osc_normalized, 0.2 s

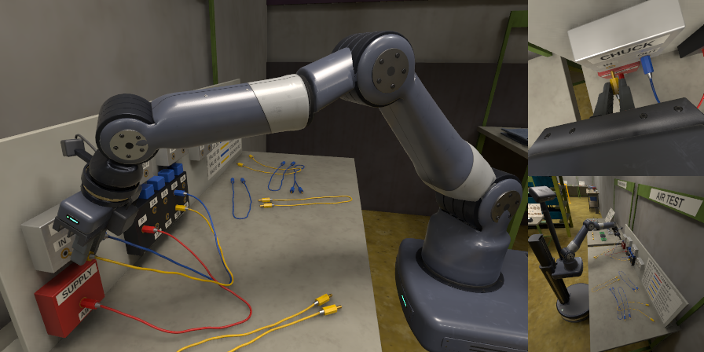R 699 308 177, 50 0 -87, 1 -100 1, 13. Base. Camera 343 639 458, 21 -91 -37, -97 -22 0

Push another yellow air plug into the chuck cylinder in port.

[0.042, -0.004, 0.002, 0.000, 0.000, 0.000, 1.00, 0.000, 0.000, 0.000]
